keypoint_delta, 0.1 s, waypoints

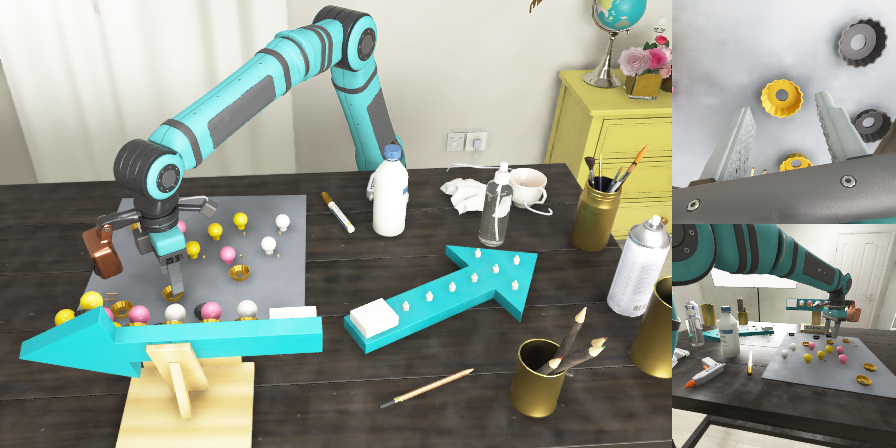R -297 780 883, 0 100 0, 50 0 -87, 51. Camera 834, 0 60 80, 100 0 0

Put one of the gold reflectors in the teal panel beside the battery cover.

R497519501498499500498499500
